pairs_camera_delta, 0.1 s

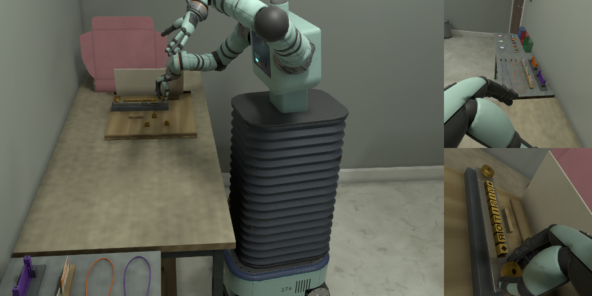R -252 -219 2146, -3 89 45, -75 -32 58, 20, tips 14 23 105, 18 54 107, 4 56 106. L -161 -307 1462, -79 56 25, -23 -65 72, 81, tips 13 10 103, 18 -89 104, 3 -89 105. Base. Camera 860, 2 -89 -46

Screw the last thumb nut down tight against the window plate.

R: position x=+2 y=-2 z=+0 rotation rx=+0.4 ry=-0.7 rz=-0.7 grip=+3 thumb thumb_x=+0 thumb_y=-2 thumb_z=+0 index index_x=+0 index_y=+2 index_z=+0 middle middle_x=+0 middle_y=+1 middle_z=+0 | L: position x=+1 y=+0 z=+0 | base forward=+0 left=+0 turn_left=+0.0
